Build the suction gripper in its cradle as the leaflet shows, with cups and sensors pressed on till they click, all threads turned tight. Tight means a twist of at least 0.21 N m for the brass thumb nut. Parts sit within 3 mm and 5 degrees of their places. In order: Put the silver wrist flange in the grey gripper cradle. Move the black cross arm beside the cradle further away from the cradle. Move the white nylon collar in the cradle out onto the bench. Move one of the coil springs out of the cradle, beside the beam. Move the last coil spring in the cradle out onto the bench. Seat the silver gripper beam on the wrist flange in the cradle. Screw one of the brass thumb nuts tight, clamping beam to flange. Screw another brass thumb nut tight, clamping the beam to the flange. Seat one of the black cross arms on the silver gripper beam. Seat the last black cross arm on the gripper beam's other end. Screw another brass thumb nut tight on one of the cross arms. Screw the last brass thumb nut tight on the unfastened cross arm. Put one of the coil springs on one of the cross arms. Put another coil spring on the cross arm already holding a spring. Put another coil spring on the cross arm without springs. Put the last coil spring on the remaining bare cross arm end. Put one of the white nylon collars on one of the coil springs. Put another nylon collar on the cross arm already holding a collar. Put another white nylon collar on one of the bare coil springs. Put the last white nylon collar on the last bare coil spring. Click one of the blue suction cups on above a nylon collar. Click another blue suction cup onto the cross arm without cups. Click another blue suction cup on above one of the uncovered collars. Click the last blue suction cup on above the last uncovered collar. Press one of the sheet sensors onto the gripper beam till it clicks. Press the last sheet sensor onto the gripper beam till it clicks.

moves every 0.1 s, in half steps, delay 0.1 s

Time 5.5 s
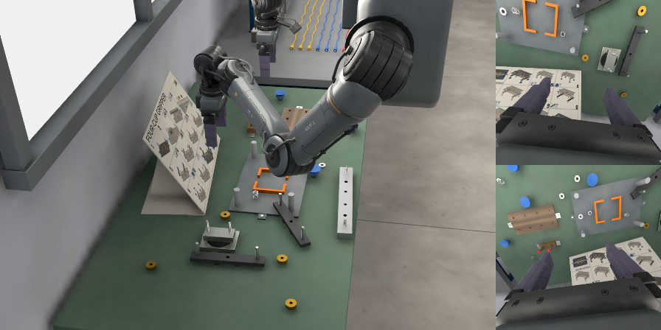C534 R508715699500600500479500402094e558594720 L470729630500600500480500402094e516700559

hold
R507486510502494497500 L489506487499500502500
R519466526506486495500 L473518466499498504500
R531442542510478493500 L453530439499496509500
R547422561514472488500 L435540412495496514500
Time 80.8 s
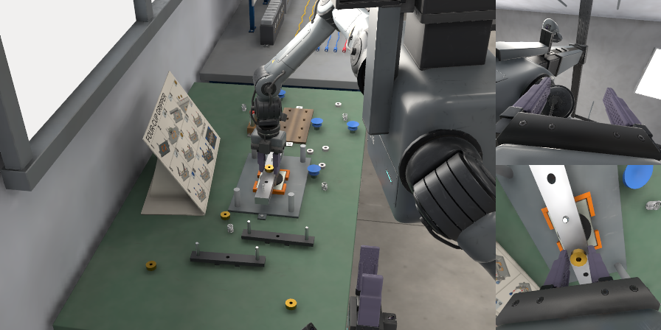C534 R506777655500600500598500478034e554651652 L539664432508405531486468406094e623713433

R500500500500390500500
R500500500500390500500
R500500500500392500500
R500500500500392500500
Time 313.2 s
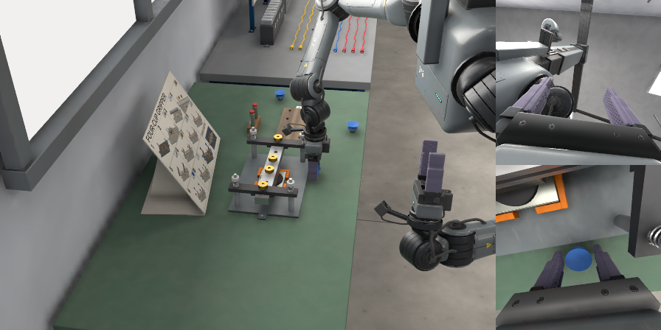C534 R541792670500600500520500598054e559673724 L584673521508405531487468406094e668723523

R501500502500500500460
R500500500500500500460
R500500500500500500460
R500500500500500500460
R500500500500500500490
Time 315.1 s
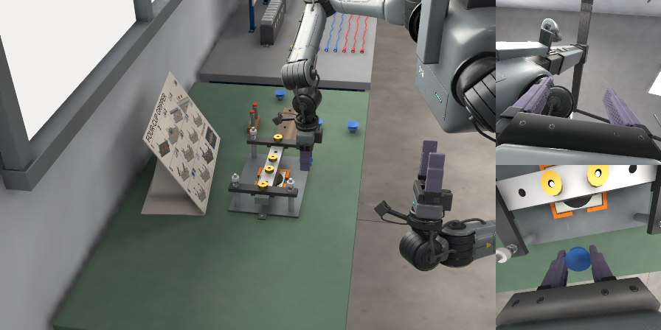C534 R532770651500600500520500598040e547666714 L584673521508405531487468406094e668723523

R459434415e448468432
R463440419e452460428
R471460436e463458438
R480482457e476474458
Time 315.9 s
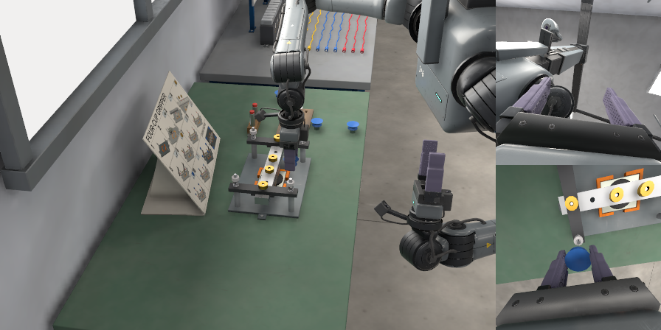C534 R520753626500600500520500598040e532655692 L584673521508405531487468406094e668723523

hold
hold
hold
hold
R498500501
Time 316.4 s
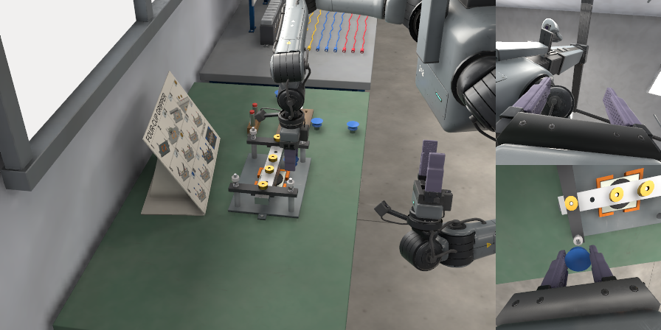C534 R520753626500600500520500598040e532655692 L584673521508405531487468406094e668723523

hold
hold
hold
R500514500
R500528500
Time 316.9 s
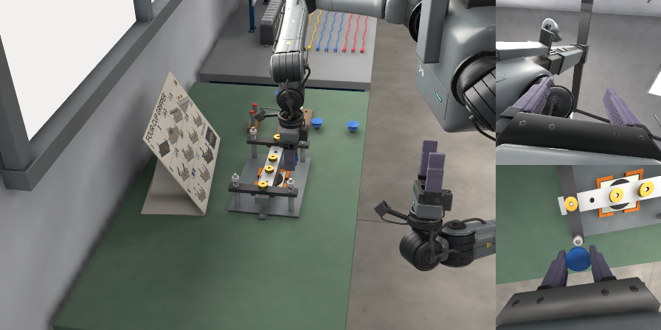C534 R520754627500600500520500598040e532655692 L584673521508405531487468406094e668723523

R500528500
R499520498
R499516498
R500516500
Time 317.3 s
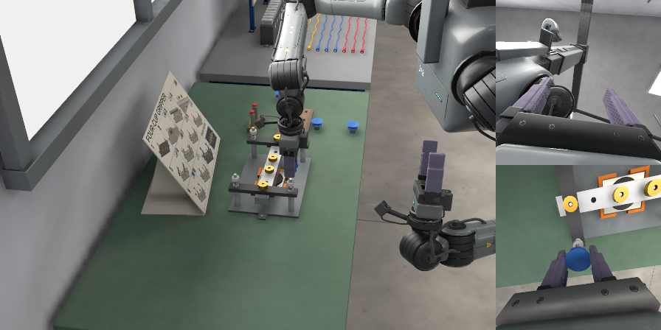C534 R520759627500600500520500598040e531658691 L584673521508405531487468406094e668723523

R500518500
R500516500
R500508500
hold
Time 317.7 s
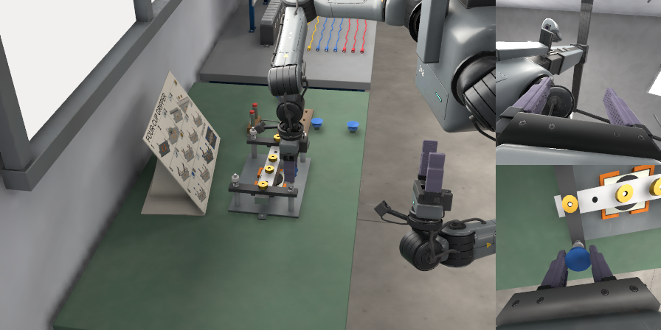C534 R520763627500600500520500598040e531660691 L584673521508405531487468406094e668723523

hold
R500508500
R500516500
R500520500
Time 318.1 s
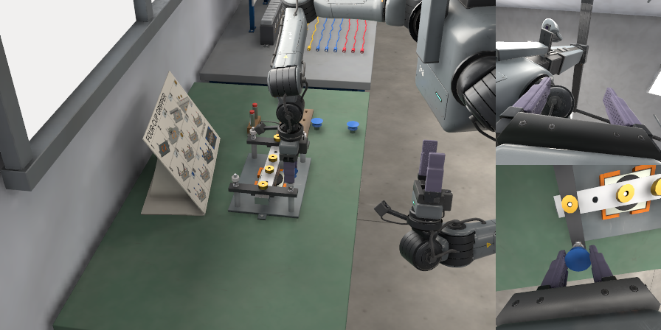C534 R520764627500600500520500598040e531661691 L584673521508405531487468406094e668723523

R500522500
R502516499
R503508500
R500502500
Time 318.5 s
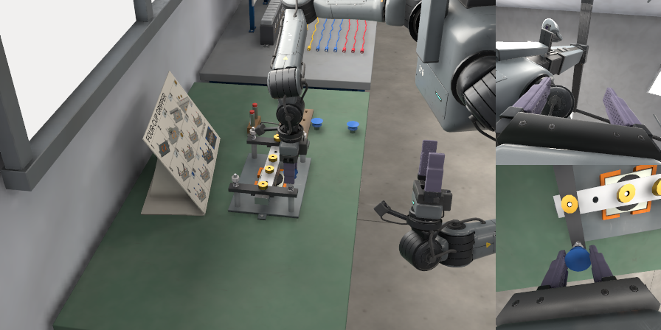C534 R520764627500600500520500598040e531661690 L584673521508405531487468406094e668722523

R500496500
hold
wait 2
R500500500
hold
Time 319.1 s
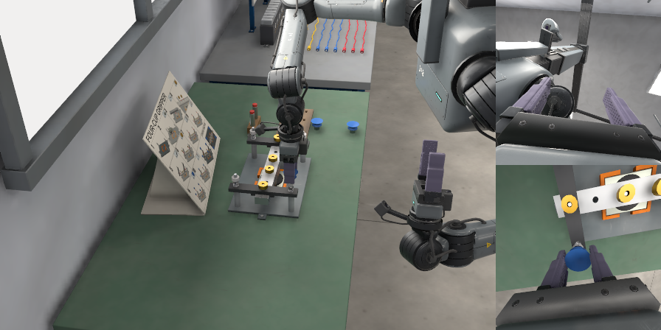C534 R520764627500600500520500598040e531661691 L584673521508405531487468406094e668723523

hold
hold
R500500500500500500510
hold
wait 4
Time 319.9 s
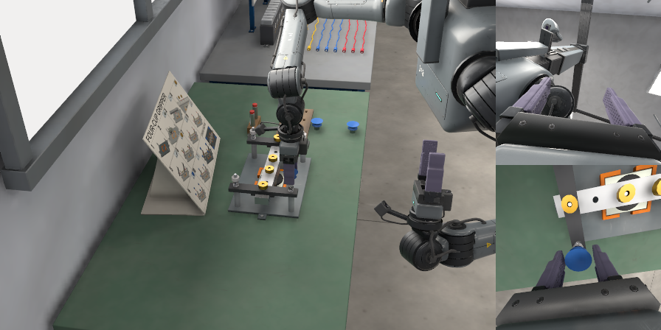C534 R520764627500600500520500598050e531661691 L584673521508405531487468406094e668723523

R500488500
R501458502
R509446518500504500504
R531464557500512500500
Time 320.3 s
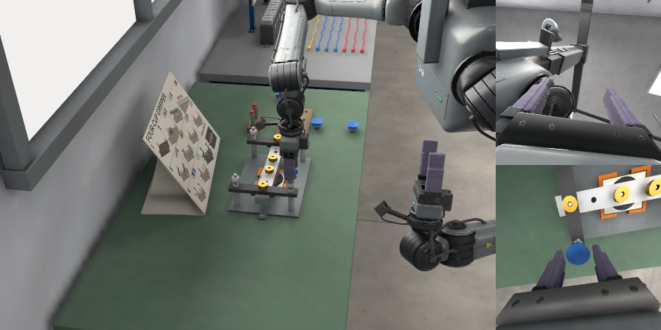C534 R520758627500600500521500598050e531659692 L584673521508405531487468406094e668723523

R550490591499518498500
R558508604499522498500
R560520606500522500500e578504597
R558526604500522500500
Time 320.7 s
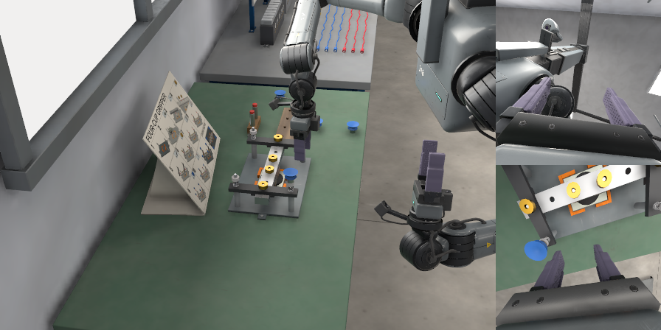C534 R531757647500600499535501594054e543658710 L584673521508405531487468406094e668723523

R558528604502522499500
R560530603502522499500
R558530604500522500500
R558530604500522500500
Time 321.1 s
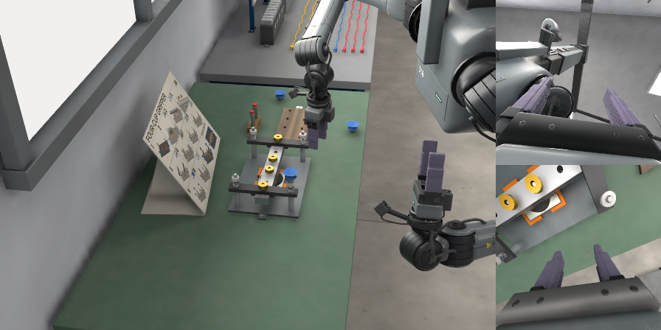C534 R544763670500600500550500587054e565660729 L584673521508405531487468406094e668723523

R558530604500522500500
R558532604500522500500
R558532604500522500500
R557530603500520500500
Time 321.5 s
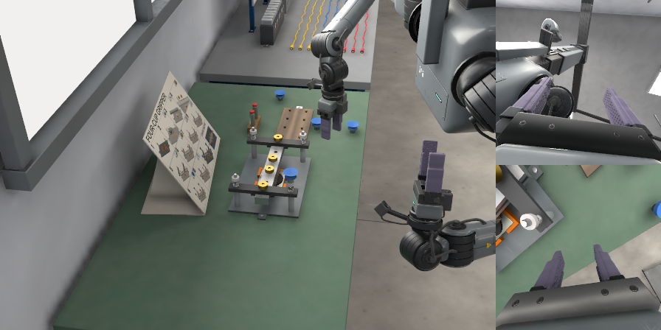C534 R558770694500600500564500577054e595661741 L584673521508405531487468406094e668723523

R557532603500520500500
R557532603500522500500
R557532603500522500500
R555532600501522502500
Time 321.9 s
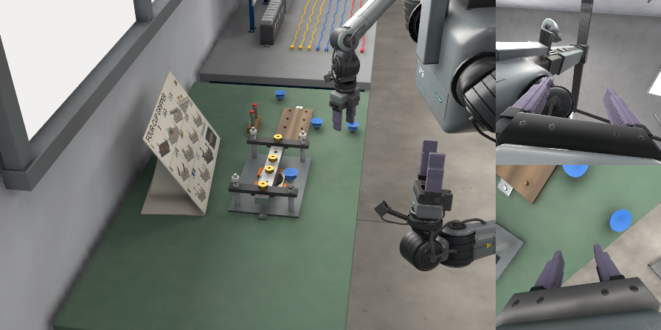C534 R571777717500600499576500565054e618658741 L584673521508405531487468406094e668723523

R547532588501518502500
R536530564502512499500
R519524539502508499500e488494502
R508512517e488494502
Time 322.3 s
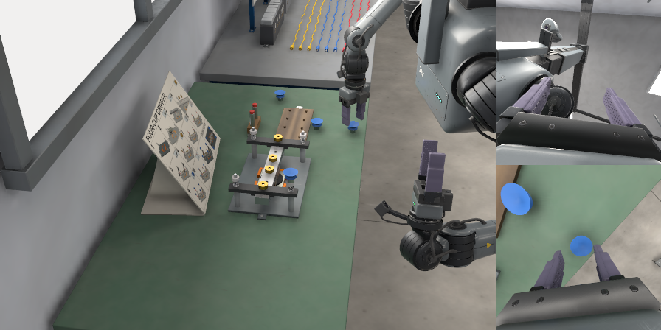C534 R580784734500600500583500555054e626655740 L584673521508405531487468406094e668723523

Re497496500
hold
hold
hold
hold
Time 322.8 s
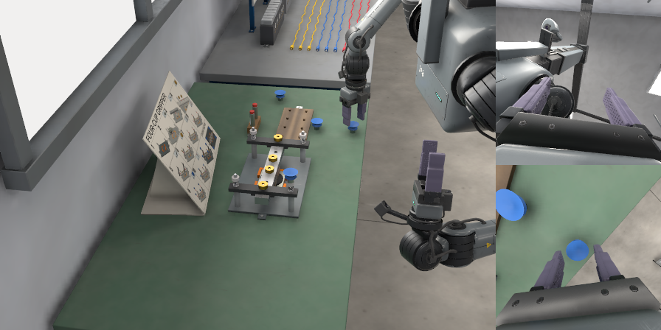C534 R581785735500600500584500555054e624655740 L584673521508405531487468406094e668723523

R499502498
hold
R499500498
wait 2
R500514500e481500502
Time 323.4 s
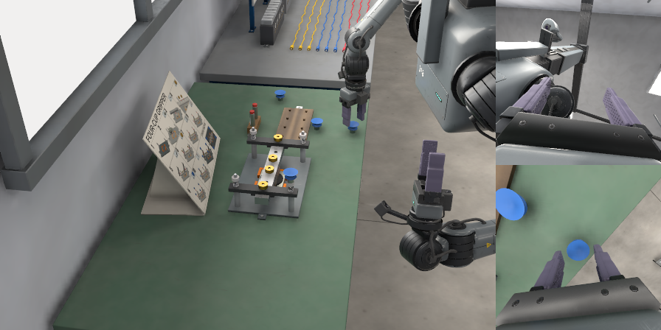C534 R580785735500600500584500555054e624655741 L584673521508405531487468406094e668723523

R500530503e460502504
R498534501e457504504
R500528500e465506505
R500516500e480504504
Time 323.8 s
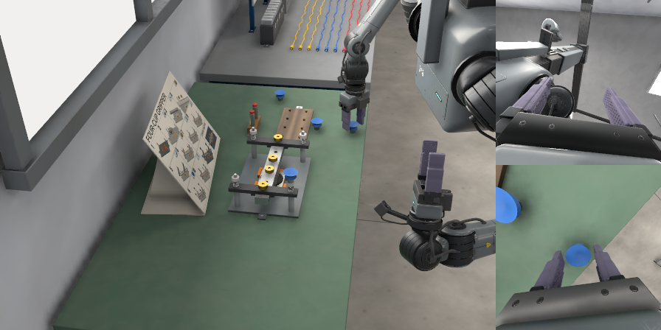C534 R580790735501600500584500555054e617655741 L584673521508405531487468406094e668722523

Re494500502
hold
R500500500500502500460
R500500500500502500460
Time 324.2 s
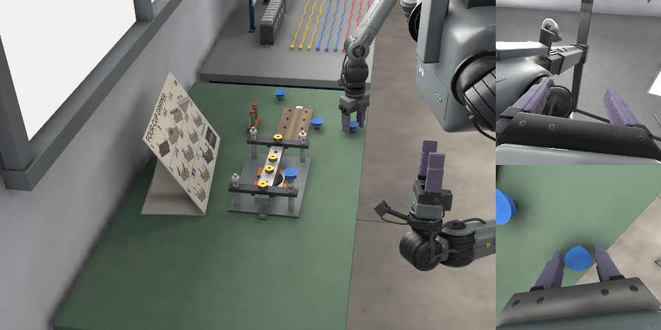C534 R580792735500600500584500555054e614656742 L584673521508405531487468406094e668722523

R500500500500500500460
hold
R500500500500500500460
hold
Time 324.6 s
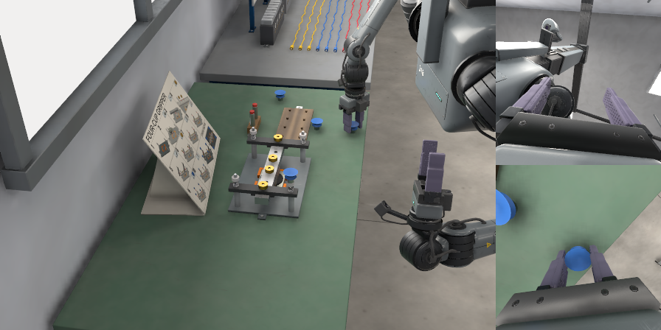C534 R580792735500600500584500554040e614656742 L584673521508405531487468406094e668722523

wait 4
R495472494
R486446486
R465434466
R442432444
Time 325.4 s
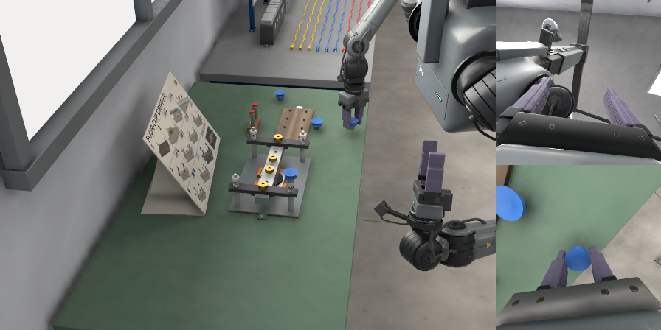C534 R579786734500600500584500554040e619653741 L584673521508405531487468406094e668722523

R429436431
R425442427
R424444425
R421444425
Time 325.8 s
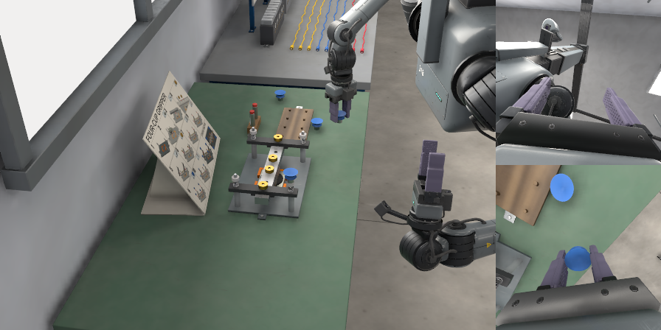C534 R565772720500600500584500554040e616654742 L584673521508405531487468406094e668722523

R420446423
R423448423
R425452427
R429456431
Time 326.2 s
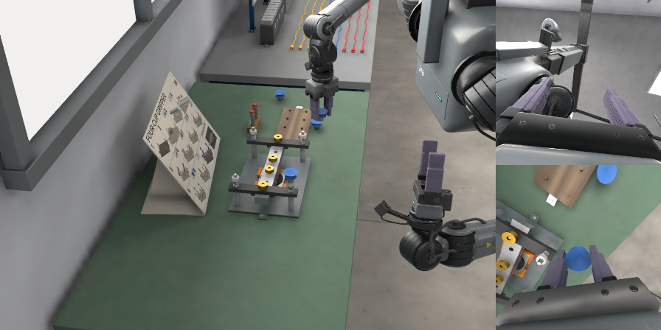C534 R547760703500600500584500554040e600658741 L584673521508405531487468406094e668723523

R445472444
R463490463
R482498481
hold
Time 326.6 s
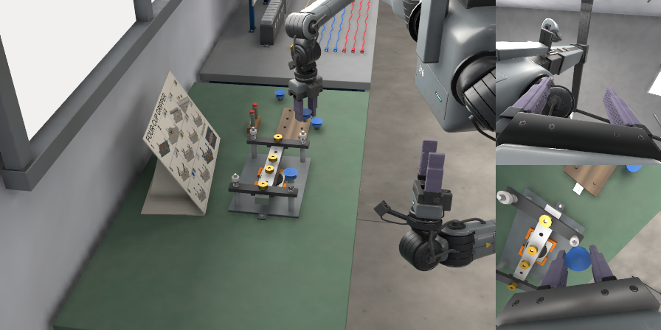C534 R535753690501600500584499554040e584661738 L584673521508405531487468406094e668723523

hold
hold
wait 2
R501502502
hold
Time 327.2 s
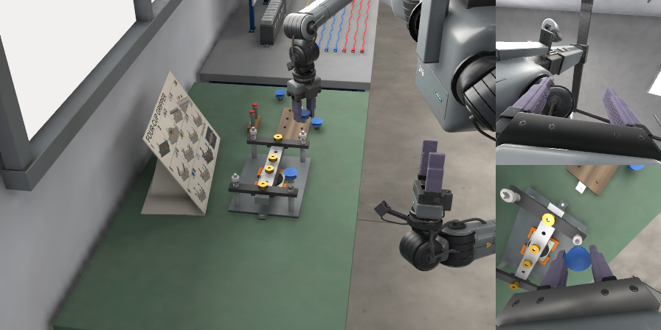C534 R534753690500600500584500554040e583661738 L584673521508405531487468406094e668722523

hold
hold
R497514500
R494526499
R494526499
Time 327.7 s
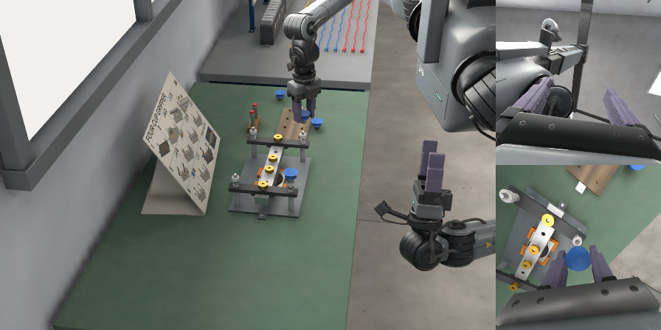C534 R534755690501600500584499554040e583661738 L584673521508405531487468406094e668722523

R498520501
R500518500
R500516500
R500516500
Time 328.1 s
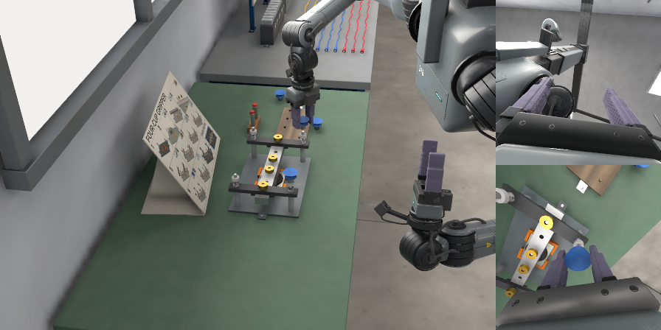C534 R533760690501600500584500554040e581663737 L584673521508405531487468406094e668722523

R500516500
hold
hold
hold
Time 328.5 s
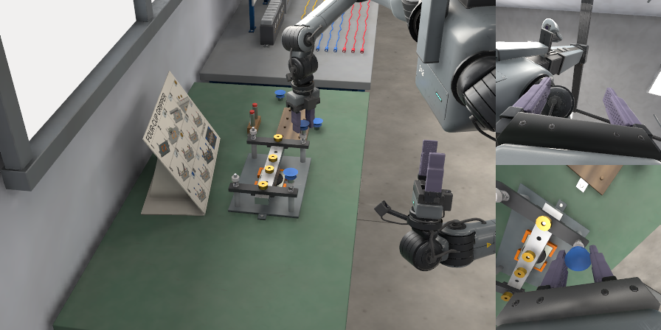C534 R533763690501600500584499554040e581664737 L584673521508405531487468406094e668722523

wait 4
R498506501
R498516501
R498520501
R498518501
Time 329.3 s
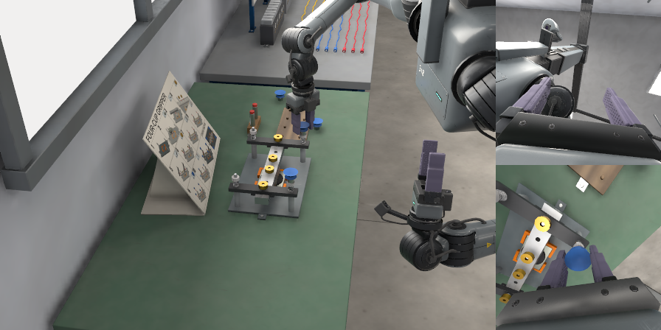C534 R533764690501600500584499554040e580664736 L584673521508405531487468406094e668722523

R498512501
R498506501
R498500501
R498494501
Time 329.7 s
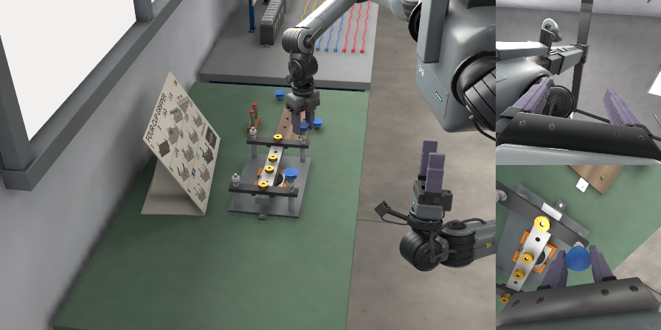C534 R533764690501600500584500554040e580664736 L584673521508405531487468406094e668722523

R498492501
R498492501500500500500
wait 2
R498500501
hold
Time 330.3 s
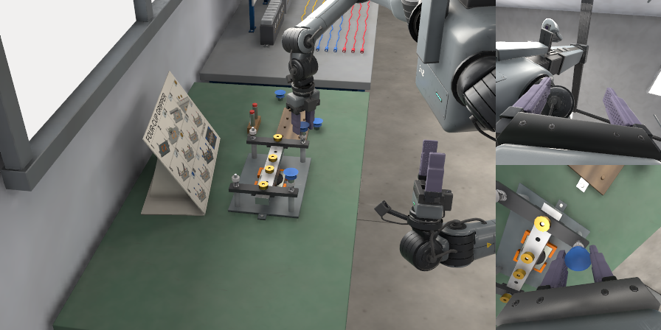C534 R533764690500600500584500554040e581664737 L584673521508405531487468406094e668723523

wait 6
R500500500500500500510
hold
hold
hold
hold
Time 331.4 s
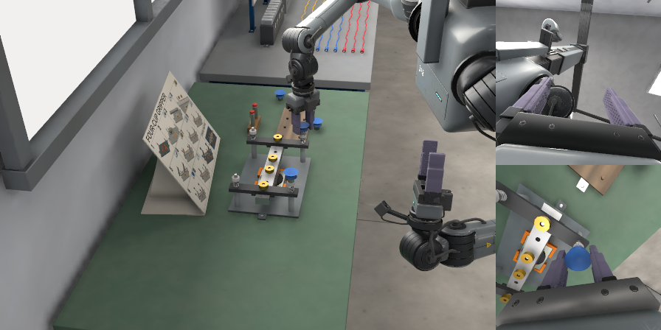C534 R533764690500600500584500554040e581664737 L584673521508405531487468406094e668722523

hold
R500492500
R500466500
R501442507500504500504
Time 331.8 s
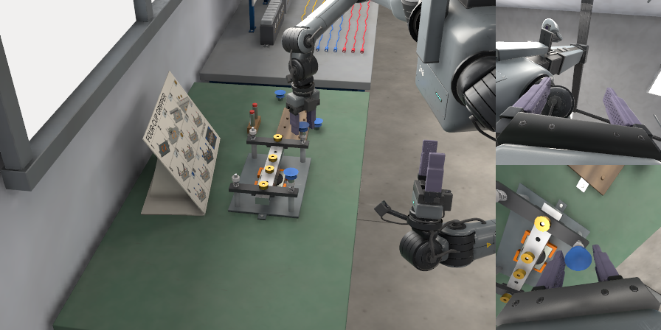C534 R533764690500600500584500554050e581664737 L584673521508405531487468406094e668722523

R510444535500514500500
R520466563500526500500
R528508585500536500500
R530544594500540500500
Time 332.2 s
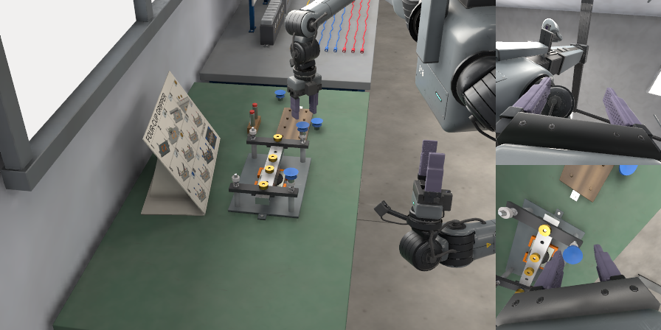C534 R536753698500600500589500545054e590660740 L584673521508405531487468406094e668722523

R531560596500540500500
R530564594500540500500
R530566594500540500500
R530566594500540500500
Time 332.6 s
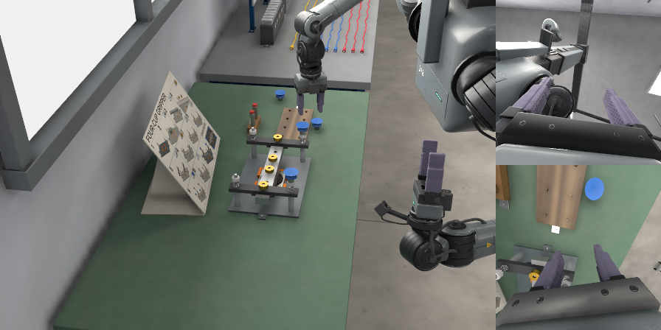C534 R542765719500600499599500515054e601657741 L584673521508405531487468406094e668722523

R526566590500538500500
R524562581501534502500
R518552557503524500500
R512538534502514499500
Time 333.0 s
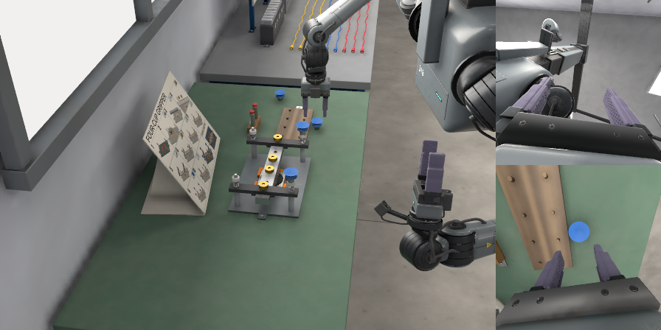C534 R548779739500600499599500486054e602658741 L584673521508405531487468406094e668722523

R504520515
R501506504501502502500
hold
hold
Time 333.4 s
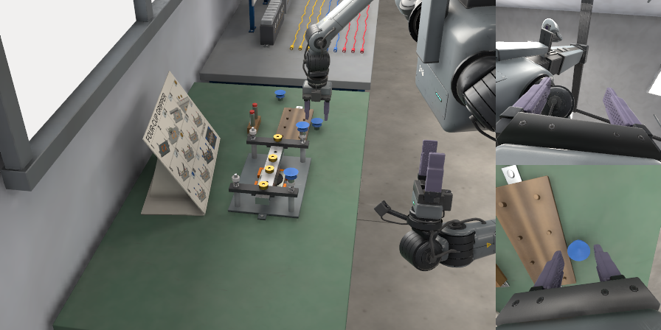C534 R550785743500600500598500479054e600660741 L584673521508405531487468406094e668722523

R500514497
R500530497
R502534499
R502528499
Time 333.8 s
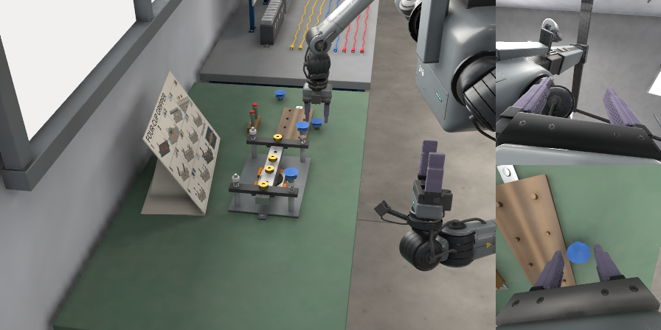C534 R550788743500600500598500479054e598661741 L584673521508405531487468406094e668723523

R500514500
R500504500
hold
R500500500500500500460
R500500500500500500460
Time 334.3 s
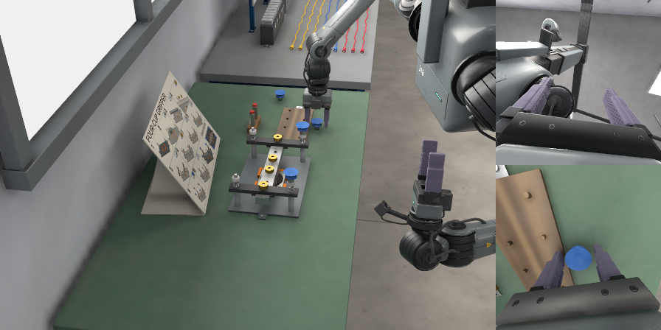C534 R550792743500600500598500479054e596663740 L584673521508405531487468406094e668722523

R500500500500500500460
hold
hold
R500500500500500500460
R500500500500500500490
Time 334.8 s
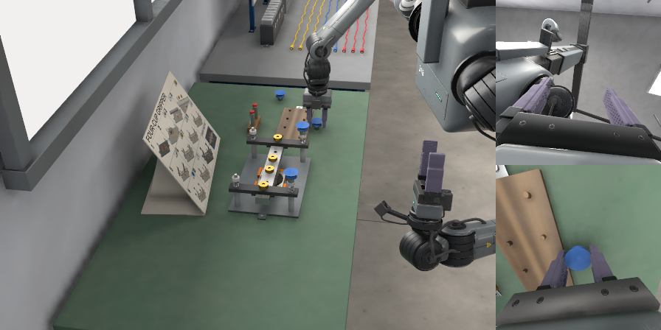C534 R550792743500600500598500479040e596663740 L584673521508405531487468406094e668722523

R500500500500500500490
R500500500500500500490
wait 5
R495476497
R487450490500496500500
R466440474500492500500
R442438454499488498500
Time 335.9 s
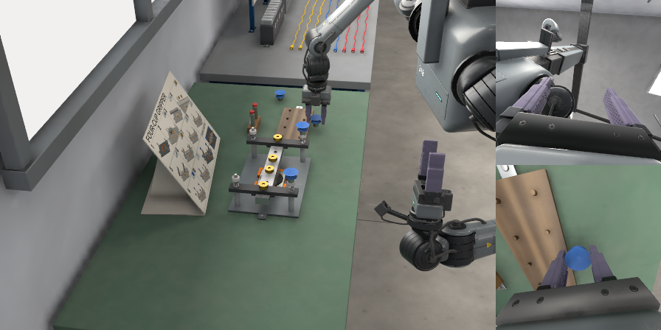C534 R549786742500600501598500480040e598661741 L584673521508405531487468406094e668722523

R427442441499484498500
R421448438500482500500
R421450437500482500500
R423452436500482500500e440508486
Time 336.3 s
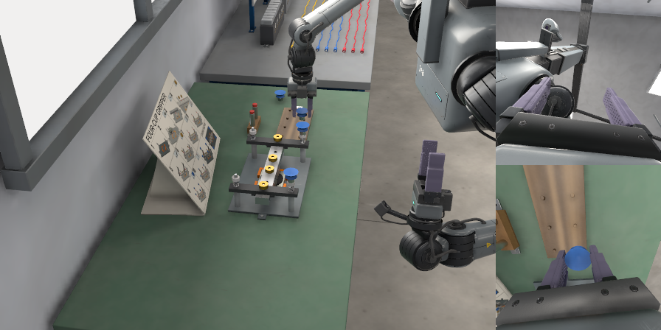C534 R534774730500600500600500492040e593661740 L584673521508405531487468406094e668723523

R420454436500482500500e434502481
R419452437500482500500
R421454438499482498500
R422456435500482500500
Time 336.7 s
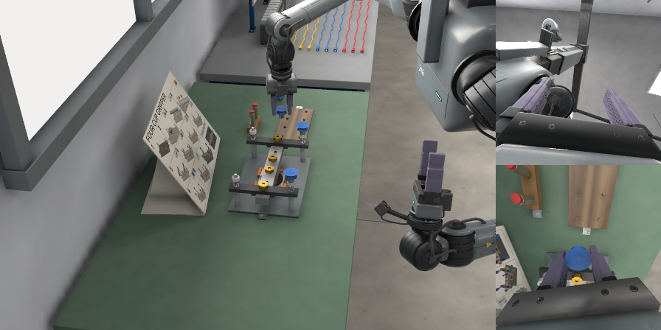C534 R516763716500600500600500506040e579663736 L584673521508405531487468406094e668722523

R424460438500484500500
R428464442500484500500
R446480456500488500500e441494465
R463494470500492500500e461490475
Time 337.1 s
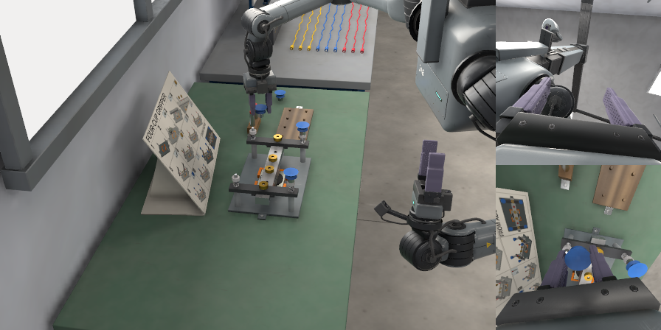C534 R499753702500600500598500519040e563663728 L584673521508405531487468406094e668722523

R482500487e482496487
Re495496497
hold
hold
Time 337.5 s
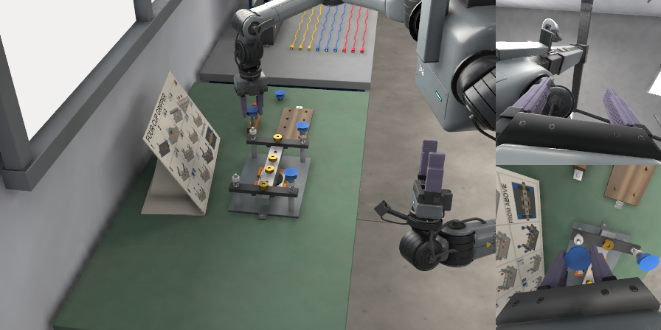C534 R494753698500600500597500523040e558662725 L584673521508405531487468406094e668722523

R501514502
R501530502
R501530502
R500520500
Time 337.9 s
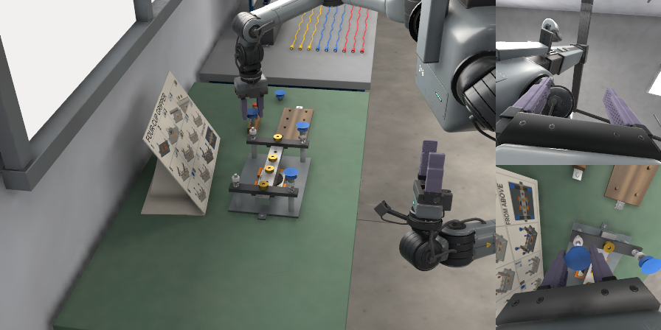C534 R494756698500600500597500523040e558663724 L584673521508405531487468406094e668722523

R500516500
R500518500
R500518500
R500514500
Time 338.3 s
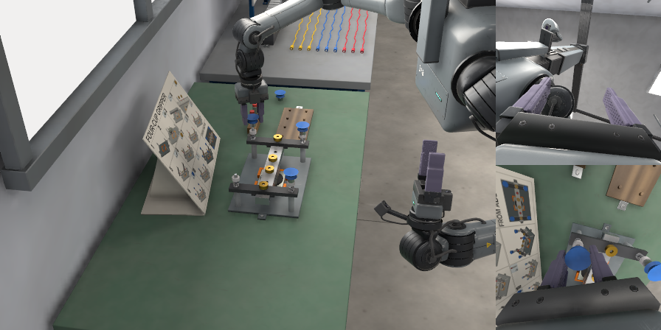C534 R494761698500600500597500523040e557665724 L584673521508405531487468406094e668722523

R500508500
hold
hold
hold
